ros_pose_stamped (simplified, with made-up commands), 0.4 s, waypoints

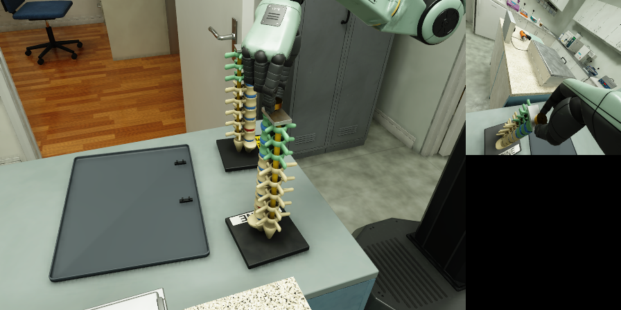R 710 69 361, 0 0 -100, 71 70 0, 11, tips 18 36 148, 20 78 150, 9 54 76, -13 52 67. Base. Camera 974 610 686, -26 -75 -60, -95 32 0
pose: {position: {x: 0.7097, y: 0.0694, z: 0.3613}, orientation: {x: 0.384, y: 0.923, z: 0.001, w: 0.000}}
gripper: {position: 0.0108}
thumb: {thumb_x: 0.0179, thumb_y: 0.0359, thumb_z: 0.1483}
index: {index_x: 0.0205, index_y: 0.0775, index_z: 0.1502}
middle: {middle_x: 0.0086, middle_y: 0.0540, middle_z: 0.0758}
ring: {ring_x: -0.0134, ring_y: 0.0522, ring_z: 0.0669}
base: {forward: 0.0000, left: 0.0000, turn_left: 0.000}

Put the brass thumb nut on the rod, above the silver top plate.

pose: {position: {x: 0.7085, y: 0.0698, z: 0.3612}, orientation: {x: 0.649, y: 0.761, z: -0.002, w: -0.001}}
gripper: {position: 0.0000}
thumb: {thumb_x: 0.0209, thumb_y: 0.0499, thumb_z: 0.1443}
index: {index_x: 0.0234, index_y: 0.0616, index_z: 0.1455}
middle: {middle_x: 0.0086, middle_y: 0.0541, middle_z: 0.0759}
ring: {ring_x: -0.0133, ring_y: 0.0523, ring_z: 0.0668}
